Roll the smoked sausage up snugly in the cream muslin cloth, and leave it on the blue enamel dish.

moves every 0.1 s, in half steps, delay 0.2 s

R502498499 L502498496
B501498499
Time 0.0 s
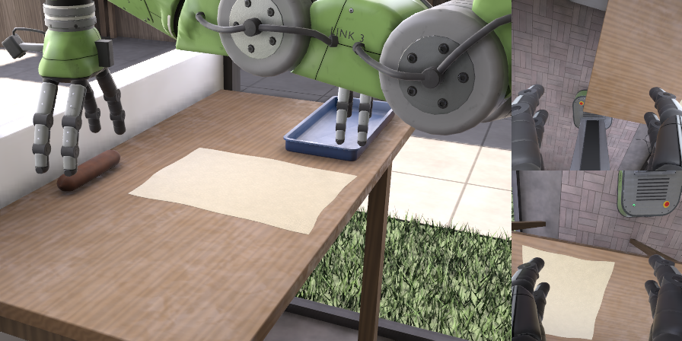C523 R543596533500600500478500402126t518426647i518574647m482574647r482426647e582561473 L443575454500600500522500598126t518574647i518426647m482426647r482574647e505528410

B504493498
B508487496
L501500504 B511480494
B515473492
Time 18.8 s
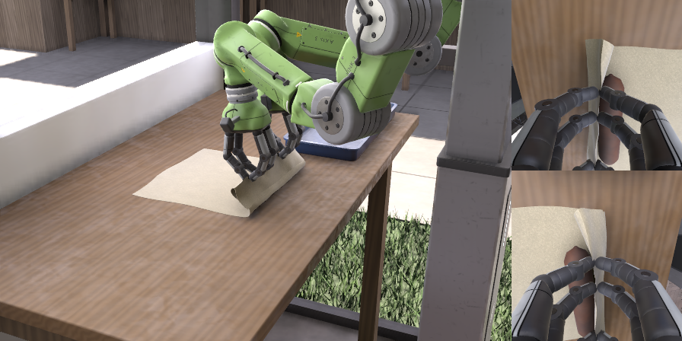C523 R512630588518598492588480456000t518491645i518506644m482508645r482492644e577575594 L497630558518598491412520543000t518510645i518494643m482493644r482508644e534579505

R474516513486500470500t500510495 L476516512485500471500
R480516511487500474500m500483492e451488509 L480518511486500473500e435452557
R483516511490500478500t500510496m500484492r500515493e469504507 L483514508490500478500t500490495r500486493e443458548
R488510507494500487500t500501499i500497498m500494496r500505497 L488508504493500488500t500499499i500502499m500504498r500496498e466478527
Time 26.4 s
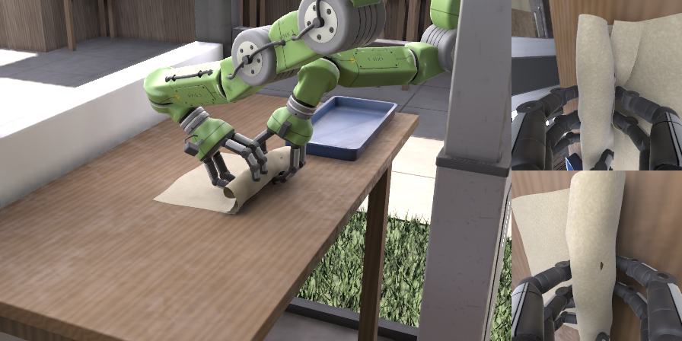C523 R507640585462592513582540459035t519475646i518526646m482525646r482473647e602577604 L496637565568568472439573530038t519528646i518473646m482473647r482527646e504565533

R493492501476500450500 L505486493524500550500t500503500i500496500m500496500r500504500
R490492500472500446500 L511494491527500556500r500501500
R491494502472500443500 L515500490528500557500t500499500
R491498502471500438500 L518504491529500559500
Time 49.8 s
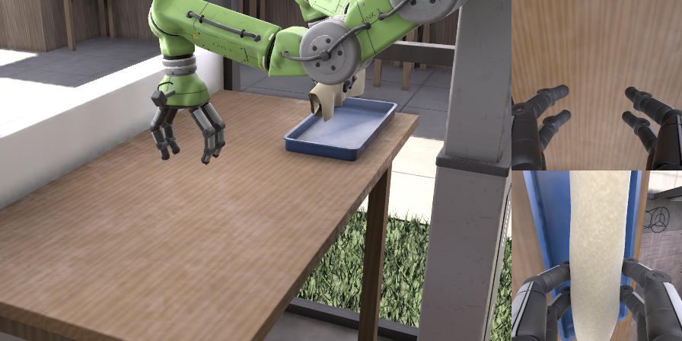C523 R553618670531594485585466460027t519479647i518522647m482520647r482480647e569558611 L468612541508600496411509544070t518543647i518457647m482457647r482543647e531557507

hold
R502514499501500502500 Le500510500
R502534499
R502548499502500503500
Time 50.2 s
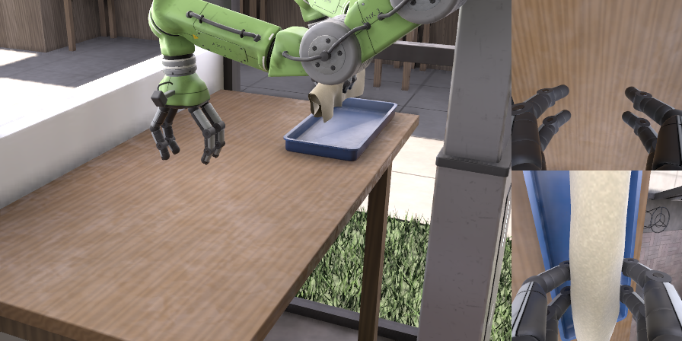C523 R553618670531594486585466460027t519479647i518522647m482520647r482480647e569558610 L468612541508600496411509544070t518543647i518457647m482457647r482543647e531557507

R502552499504500505500
R506552495
R509542495
R514534492501500502500
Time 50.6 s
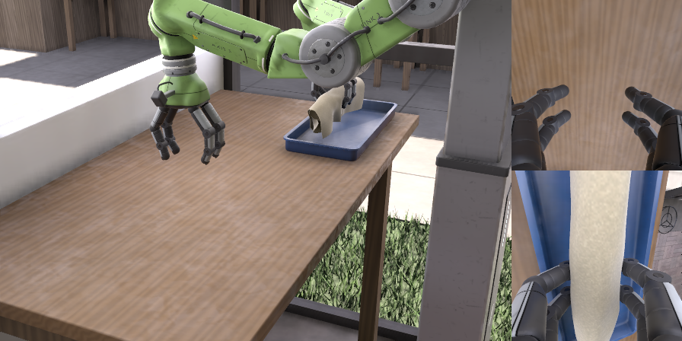C523 R553630670529595487586468460027t519479647i518522647m482520647r482480647e569565610 L468612541508600496411509544070t518543647i518457647m482457647r482543647e531558507

R517524489
R515518490
R512516493m500500499
Rt500497500i500503500m500505500r500496500
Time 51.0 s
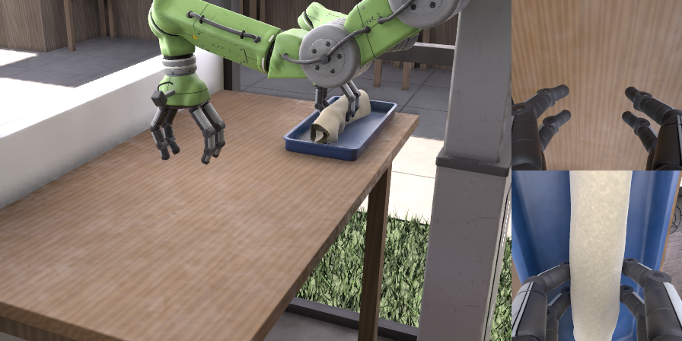C523 R556637669528595487586469460027t519479647i518522647m482520647r482480647e570568608 L468612541508600496411509544070t518543647i518457647m482457647r482543647e531558507

Rt500487500i500512500m500514500r500486500
Rt500481500i500518500m500520501r500480500
R502498496t500483499i500517500m500517500r500483499
Rr500490499
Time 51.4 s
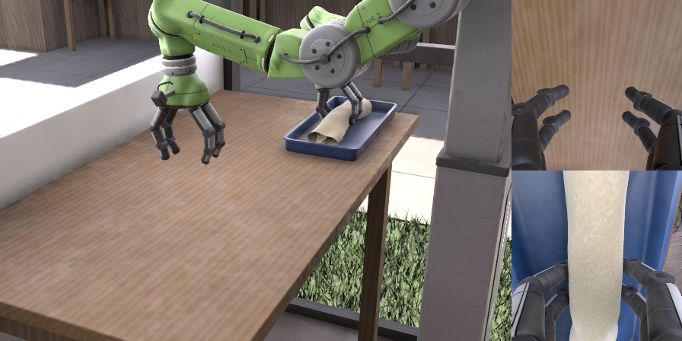C523 R557639669528595487586469460042t519470648i518529647m482529647r482471647e571569607 L468612541508600496411509544070t518543647i518457647m482457647r482543647e530558507

Rt500493499i500504499
R502502499r500497500
Rt499496500r500497500
hold
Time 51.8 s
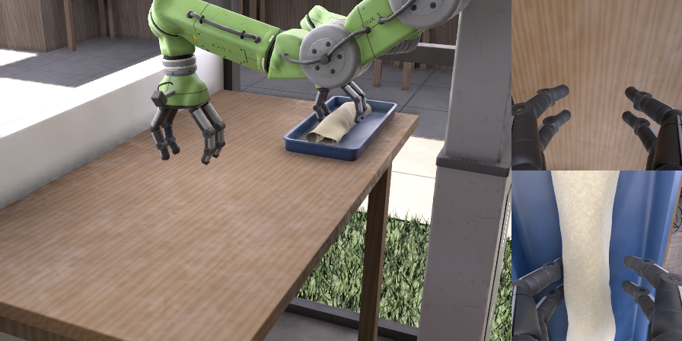C523 R557639668528595487586469460067t519458646i518541647m482542647r482459646e571569607 L468612541508600496411509544070t518543647i518457647m482457647r482543647e530558507

hold
Rt500498500
hold
hold
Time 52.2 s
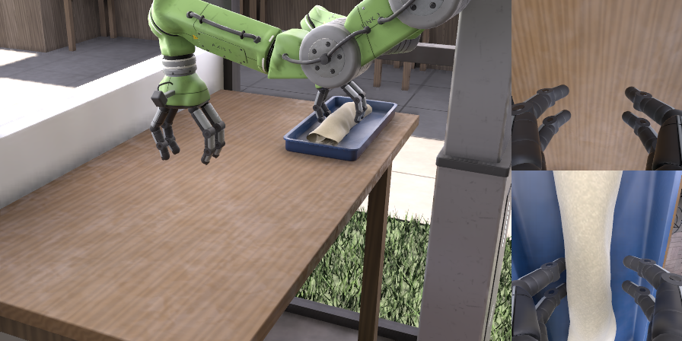C523 R557639669528595487586469460068t518457646i518541646m482542647r482458646e571569607 L468612541508600496411509544070t518543647i518457647m482457647r482543647e530558507

R497484500t500499501
R491464502
R487450506t500502500r500500501
R482444507r500501500
R478434510496500495500r500502500
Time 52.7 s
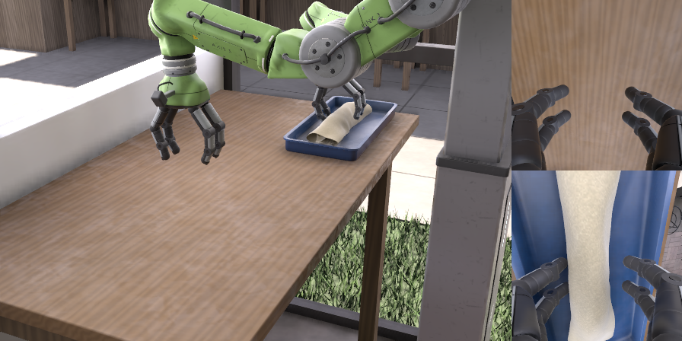C523 R556635669528595487586469460069t518456647i518541646m482542647r482457646e571568607 L468612541508600496411509544070t518543647i518457647m482457647r482543647e530558507

R472426512493500491500
R467420516493500488500
R467422516494500487500
R473436514494500489500
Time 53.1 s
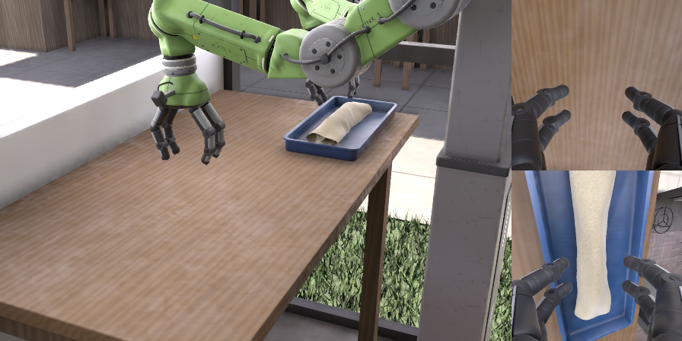C523 R551621671531594485585466460067t518458646i518541646m482542647r482458647e567561612 L468612541508600496411509544070t518543647i518457647m482457647r482543647e530558507

R481454508494500492500
R491476502
hold
R503498498
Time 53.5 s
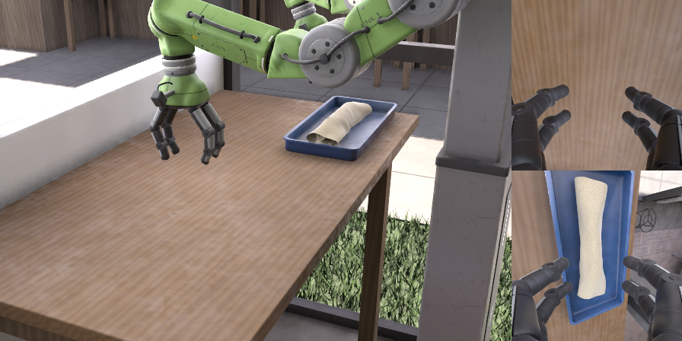C523 R545607674539590482582457462067t518458646i518541646m482542647r482458647e561549620 L468612541508600496411509544070t518543647i518457647m482457647r482543647e531558507

hold
hold
hold
hold
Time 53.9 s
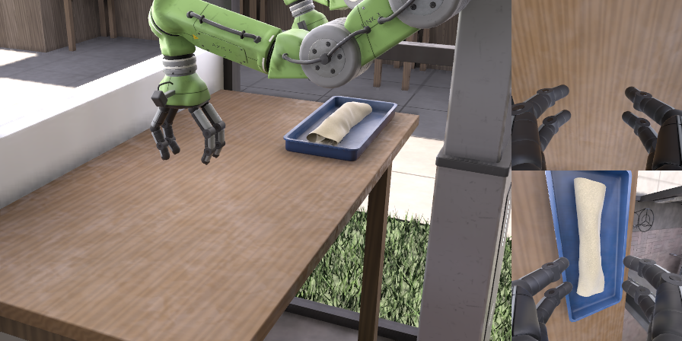C523 R545606675539590481582457462067t518458646i518541646m482542647r482458647e561548620 L468612541508600496411509544070t518543647i518457647m482457647r482543647e531558507

hold
hold
hold
hold
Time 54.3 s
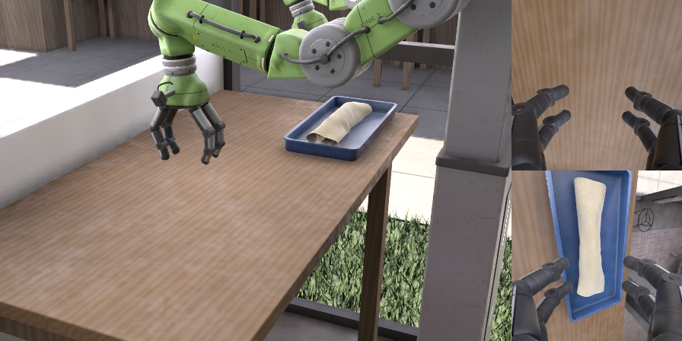C523 R545606675539590481582457462067t518458646i518541646m482542647r482458647e561548621 L468612541508600496411509544070t518543647i518457647m482457647r482543647e531558507

hold
hold
hold
hold
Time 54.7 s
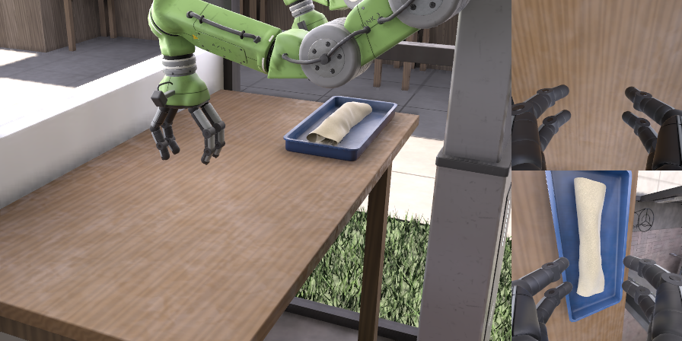C523 R545606675539590481582457462067t518458646i518541646m482542647r482458647e561548620 L468612541508600496411509544070t518543647i518457647m482457647r482543647e531558507

done
